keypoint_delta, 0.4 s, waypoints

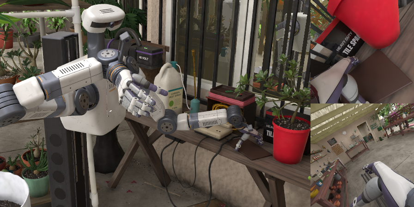R 11 350 964, 88 35 -31, -31 -7 -95, 96, tips 15 -12 123, 21 106 124, 4 106 125, -13 107 122, -28 104 102. L 482 889 1743, -1 100 6, -90 1 -44, 96, tips 15 28 114, 21 -122 114, 4 -123 115, -13 -123 111, -28 -118 92. Base. Camera 897, 1 35 94, 100 -2 0

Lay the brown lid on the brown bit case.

R500500500 L500506500500500500500500500t501501500i500501500m500501500r500501500l500499499 B500500500
